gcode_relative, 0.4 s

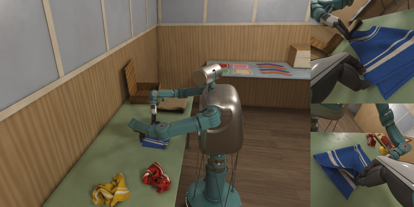R 529 -133 86, 4 0 -100, -16 99 -1, 0, tips 15 39 126, 22 47 124, 4 50 127. L 584 57 20, 0 0 -100, 8 100 0, 28, tips 15 -25 125, 21 -68 125, 4 -69 125. Base. Camera 137 1499 1040, 20 -88 -43, -98 -21 -3

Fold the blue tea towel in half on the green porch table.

T1 M100 (thumb) 3.7 24.1 -17.3
T1 M100 (index) -2.0 -14.7 -10.4
T1 M100 (middle) 1.1 -7.9 -5.8
T2 G91 G1 X0.0 Y-0.1 Z-4.4 A0.0 B0.0 C0.0 S28.0
